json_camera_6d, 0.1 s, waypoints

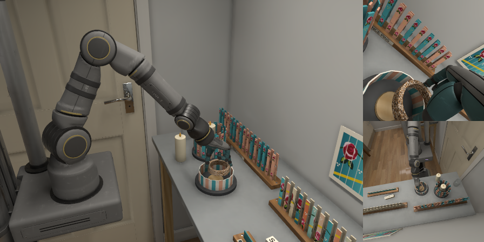R 126 145 961, 2 90 43, 99 -8 11, 48, tips 13 -2 105, 13 79 107, 5 38 53. Base. Camera 634, -2 -90 -43
{"arm": {"position": [0.126, 0.145, 0.961], "rotation": [-0.129, -0.420, 0.898, 0.991, -0.076, 0.106], "gripper": 0.048, "thumb": [0.013, -0.002, 0.105], "index": [0.013, 0.079, 0.107], "middle": [0.005, 0.038, 0.053]}, "base": [0.000, 0.000, 0.000]}

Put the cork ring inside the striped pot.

{"arm": {"position": [0.119, 0.142, 0.978], "rotation": [-0.134, -0.420, 0.897, 0.991, -0.079, 0.111], "gripper": 0.033, "thumb": [0.013, 0.009, 0.106], "index": [0.013, 0.070, 0.107], "middle": [0.005, 0.038, 0.053]}, "base": [0.001, -0.001, 0.001]}
